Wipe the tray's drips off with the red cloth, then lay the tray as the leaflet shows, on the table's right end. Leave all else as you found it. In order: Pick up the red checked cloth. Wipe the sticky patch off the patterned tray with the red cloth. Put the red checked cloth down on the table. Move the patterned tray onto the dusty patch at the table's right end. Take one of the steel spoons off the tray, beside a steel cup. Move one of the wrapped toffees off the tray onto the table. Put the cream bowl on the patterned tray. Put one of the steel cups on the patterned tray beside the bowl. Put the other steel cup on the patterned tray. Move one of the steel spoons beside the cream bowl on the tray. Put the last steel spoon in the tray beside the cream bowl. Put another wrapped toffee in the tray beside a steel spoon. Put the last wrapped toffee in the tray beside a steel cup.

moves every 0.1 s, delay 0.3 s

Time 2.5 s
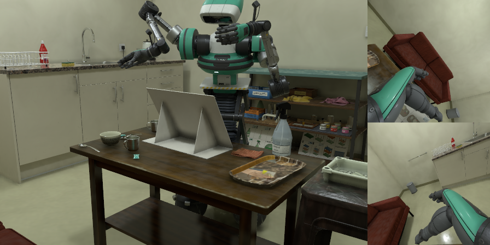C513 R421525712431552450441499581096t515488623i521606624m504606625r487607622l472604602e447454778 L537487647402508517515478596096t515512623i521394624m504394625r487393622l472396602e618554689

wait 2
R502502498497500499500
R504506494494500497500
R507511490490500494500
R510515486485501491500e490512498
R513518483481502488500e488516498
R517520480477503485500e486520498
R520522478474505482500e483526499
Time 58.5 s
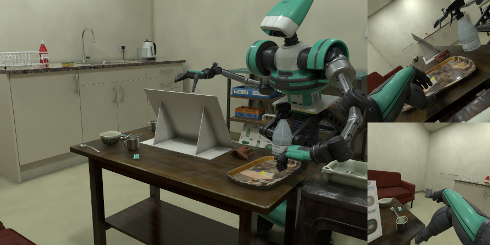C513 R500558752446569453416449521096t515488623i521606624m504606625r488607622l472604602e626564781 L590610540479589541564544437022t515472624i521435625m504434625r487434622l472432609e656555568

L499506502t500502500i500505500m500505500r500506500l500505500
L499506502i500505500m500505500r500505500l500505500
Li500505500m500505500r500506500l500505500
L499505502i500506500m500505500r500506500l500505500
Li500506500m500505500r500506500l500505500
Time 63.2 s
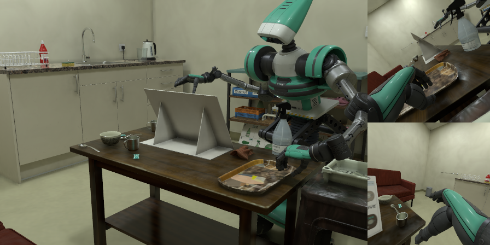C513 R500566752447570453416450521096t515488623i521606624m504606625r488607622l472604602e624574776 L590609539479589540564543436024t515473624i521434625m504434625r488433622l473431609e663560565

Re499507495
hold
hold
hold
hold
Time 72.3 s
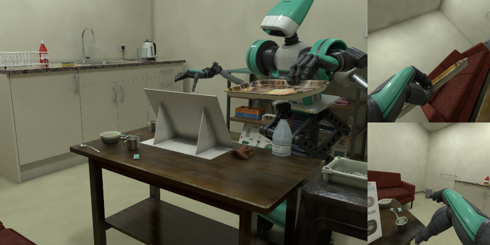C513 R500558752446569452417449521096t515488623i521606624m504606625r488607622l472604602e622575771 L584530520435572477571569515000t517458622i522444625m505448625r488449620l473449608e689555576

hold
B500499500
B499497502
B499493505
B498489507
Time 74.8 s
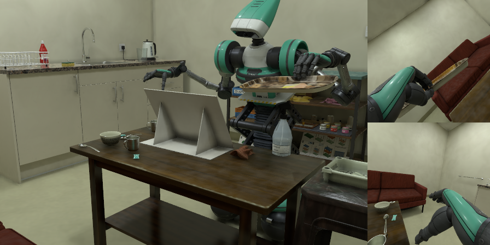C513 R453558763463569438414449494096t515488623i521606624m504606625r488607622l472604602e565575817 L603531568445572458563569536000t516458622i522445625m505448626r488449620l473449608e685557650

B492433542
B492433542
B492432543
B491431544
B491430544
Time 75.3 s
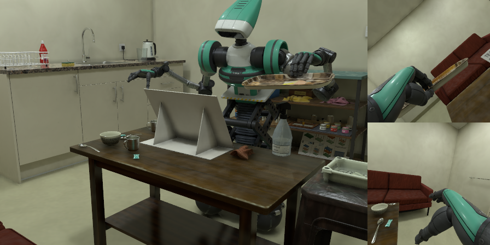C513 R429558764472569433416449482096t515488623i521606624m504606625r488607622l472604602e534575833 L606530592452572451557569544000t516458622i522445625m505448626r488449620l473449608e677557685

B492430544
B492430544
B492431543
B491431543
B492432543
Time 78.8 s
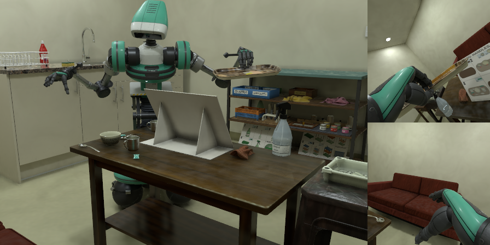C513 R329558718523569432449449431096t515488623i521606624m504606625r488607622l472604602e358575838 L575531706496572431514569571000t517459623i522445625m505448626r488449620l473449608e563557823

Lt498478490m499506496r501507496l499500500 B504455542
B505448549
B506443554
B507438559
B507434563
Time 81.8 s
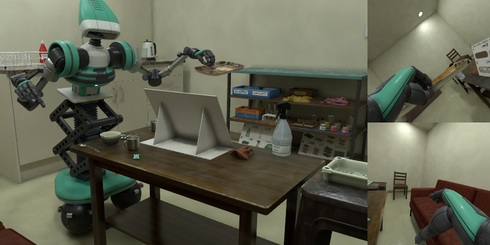C513 R344558613563569465508449414096t515488623i522606624m504606625r488597623l472601604e285575721 L535530769543572446462569562000t517459623i522445625m504448625r489450620l473449608e447557849

Rl501492467
hold
R500500500t500501500i501495501m500498500r500500496l500501495
R503503500500499501500t500507501i501490501m500493500
R508507501500498503500t500511501i500486501m500488500
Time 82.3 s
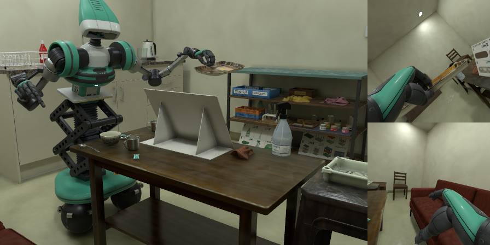C513 R344558613563569465508449414096t515488623i523606624m506606625r490540570l478538563e285575721 L535530769543572446462569562000t517459623i522445625m504448625r489450620l473449608e447557849

R516513501501496507500t500515501i500488500m500488500
R524519501501495510500t500513500i500489500m500488500
R533526501501493513500t500513500i500489500m500488500
R541529501501491516500t500514500i500488500m500488500
R546526499502489518500t500514500i500488500m500488500
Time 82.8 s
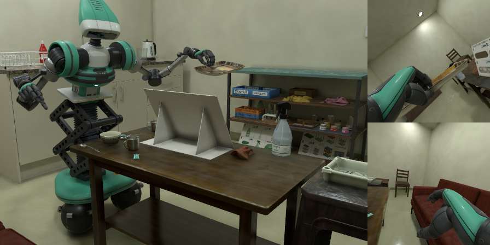C513 R349562613560574468515450414076t515501624i524590625m506594625r490540566l478539560e285575720 L535530769543572446462569562000t517459623i522445625m504448625r489450620l473449608e447557849

R549518496502489519500t500511500i500488500m500488500
R551507494502489519500t500509500i500488500m500488500
R551496493502489519500t500509500i500494500m500489500
R548490497502490517500t500504500i500496500m500495500
R544489504501491515500t500503500m500496500
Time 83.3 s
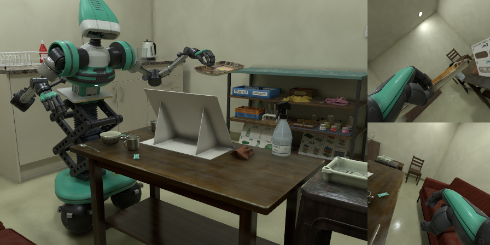C513 R370575613540589479543461418038t515520624i524571626m506575625r490540566l478539560e285573703 L535530769543572446462569562000t517459623i522445625m504448625r489450620l473449608e447557849

R539494516501493513500i500498500m500499500
R535501527501494511500t501507499i499495499m500496499r500501498l501500498
R532510540501495508500t500501500i500499500m501500500r500501500l501500500
R529517548501496505500t500501500i500501500m501500500
R527521553501497504500r500500501
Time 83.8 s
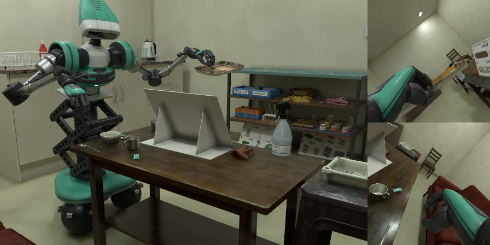C513 R393572615516598486563479426025t515526624i524565626m506566625r490540566l478539560e293559671 L535530769543572446462569562000t517459623i522445625m504448625r489450620l473449608e447557849

R526522555501497504500
R526522555501497505500
R526522554501497505500
R526522554500497505500
R526522555500497505500
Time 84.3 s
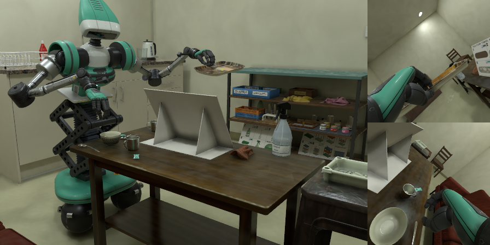C513 R407582641507599488570486430022t515529624i524565625m507566625r490540566l479539560e302560665 L535530769543572446462569562000t517459623i522445625m504448625r489450620l473449608e447557849

R526522555501497505500
R527523554501497505500
R526522552501496504500e539519518
R524521550501497504500e536515518
R521518544501497504500
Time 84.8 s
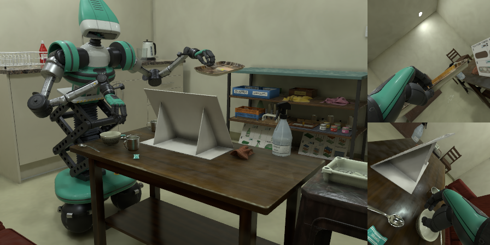C513 R420593668499599488574493433022t515529624i524565625m507566625r490540566l479539560e321574670 L535530769543572446462569562000t517459623i522445625m504448625r489450620l473449608e447557849

R517515537501498503500
R512511526500498502500
R508507518
R504503509
R501501503501500500500
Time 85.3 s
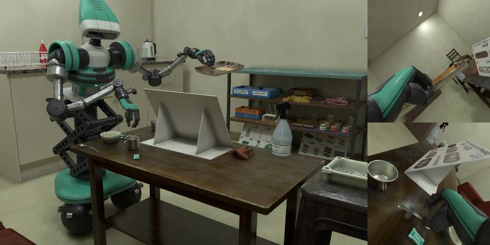C513 R431602691492599489577499436022t515529624i524565625m507566625r490540566l479539560e339582680 L535530769543572446462569562000t517459623i522445625m504448625r489450620l473449608e447557849

R500500500
hold
hold
R500502499
R499506499
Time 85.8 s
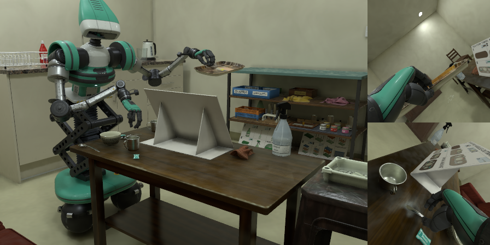C513 R433604694492599489578500437022t515529624i524565625m507566625r490540566l479539560e342583683 L535530769543572446462569562000t517459623i522445625m504448625r489450620l473449608e447557849

R499511498
R499514497
R499517496
R499518496
R499517497
R499513499
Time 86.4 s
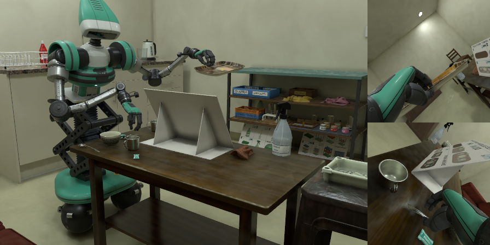C513 R433608694491599490578500437022t515529624i524565625m507566625r490540566l479539560e340584683 L535530769543572446462569562000t517459623i522445625m504448625r489450620l473449608e447557849

R500508500
R499505500500500501500
R499505500 Li498524487r501506496
Rt500504500i501497500m500496500
Rt500505500m500495500
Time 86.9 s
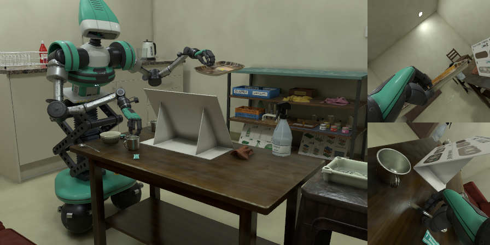C513 R433614692492599489578499437022t515529624i523564625m507566625r490540566l479539560e338584683 L535530769543572446463569562000t517459623i522445625m504448625r489450620l473449608e447557849

R498505501
Rt500504500i500497500m500495500 Lr500503498
Rt500504500i500496500m500495500
Rt500504500m500495500
Rt500504500i500496500m500495500
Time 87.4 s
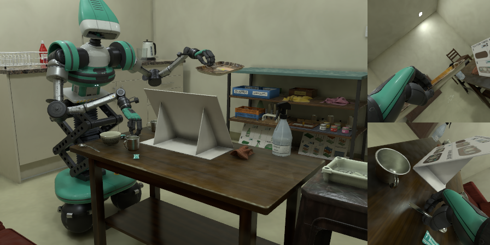C513 R433614692492599489577499437015t515533624i524563625m507561625r490540566l479539560e338584683 L535530769543572446462569562000t516459623i520445625m504449625r489451619l473449608e447557849

Rt500505500i500495500m499495500
Rt499500500m499500500
Ri500494500
Ri500494500
Ri500493499
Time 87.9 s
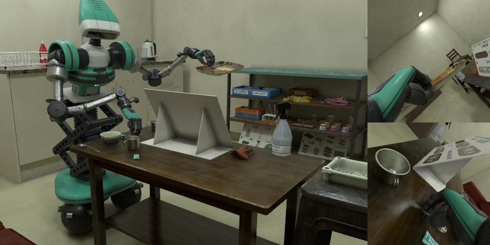C513 R433614692492599489577499437007t515536625i524561626m507556626r490540566l479539560e338584683 L535530769543572446462569562000t516459623i520445625m504449625r489450619l473449608e447557849

Rt500502499m500499499
Rt501507498i499496498m500497498r500500499l500500499
Rt502512496i498497498m500495498r500500497l500500497
hold
Rt501510497i499496499r500500497l501500497
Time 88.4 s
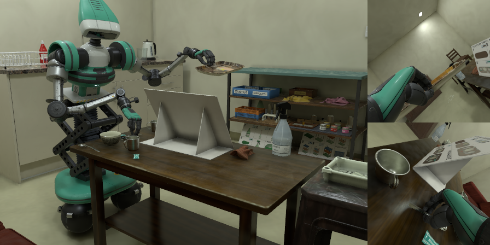C513 R433614692493599489577499437006t514535625i525555626m506556626r490540566l479539560e338584683 L535530769543572446462569562000t516459623i520445625m504449625r489450619l473449608e447557849

Rr500500497l501501498
Rl501501498
Rr500500497l500500498
hold
Rr500500497l500500498 Lr500503498
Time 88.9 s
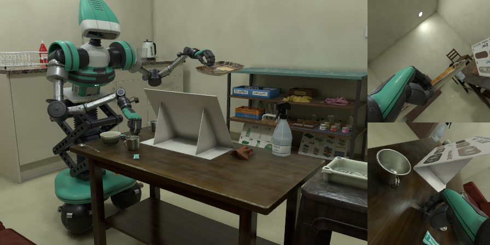C513 R433614692492599489578499437004t515537624i524556625m506556625r490540563l479540556e338584683 L535530769543572446462569562000t516459623i520445625m504449625r489450619l473449608e447557849

R498504500
R498501500r500501497l500501498e501498496
R498496500
R500488499
R504477497r500501499l500501499
R506469493
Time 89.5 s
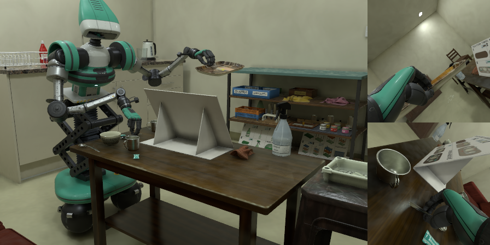C513 R433614692492599489578500437004t515537624i524556626m506556625r490541558l478541552e338584683 L535531769543572446462569562000t516459623i520445625m504449625r488450619l473449608e447557849

R505464488500501500500 Lt497478490i500524487r500502499
R503464481500502500500r499502499
R499467473500504500500
R494471465500506500500
R486478457500507500500
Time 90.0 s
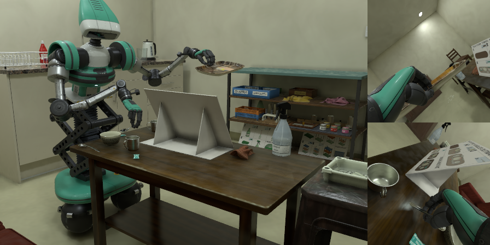C513 R435601689491599490577500436004t515537624i524556626m506556626r490542556l478542551e343582681 L535530769543572446462569562000t516459623i520445625m504448625r488450619l473449608e447557849

R481484452500508499500e482490482
R477488449500510499500e478489482
R476489448500511500500
R476490448500510500500
R476491447500510500500
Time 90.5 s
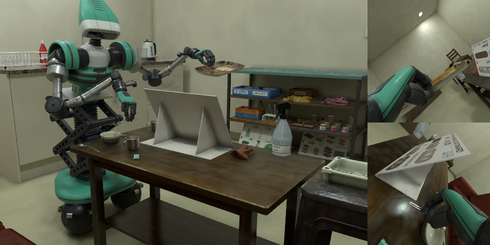C513 R429589668491599491569500428004t515537624i524556626m506556626r490543556l478542551e341578674 L535531769543572446462569562000t516459623i520445625m504448625r488449619l472449608e447557849

R475490447500510499500
R475490447500510499500
R476491448500511500500
R479493451500512500500
R484496456499514500500
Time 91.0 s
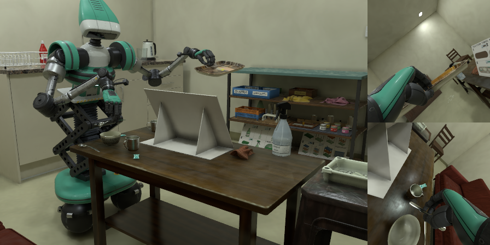C513 R416584642491599494555500417004t515537624i524556626m506556626r490543556l478542551e330573667 L535530769543572446462569562000t516459623i520445625m504448625r488449619l472449608e447557849

R490500462499516500500
R497505470499519500500e513496496
R504511477499522500500m500495497
R510517485499525501500
R515520489499527501500
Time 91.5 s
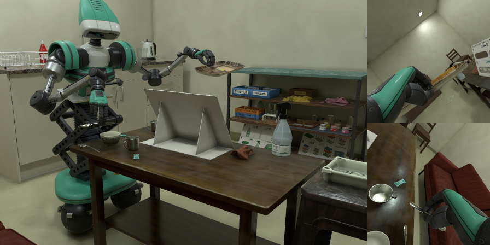C513 R408583619490599497534501406004t515537624i524556626m506556626r490543556l478542551e328569664 L535530769543572446462569562000t516459623i520445625m504448625r488449619l472449608e447557849

R518522492499528501500
R519522493499529501500
R519522493499529501500
R518521492499528500500
R517521493499527500500 Li499523488
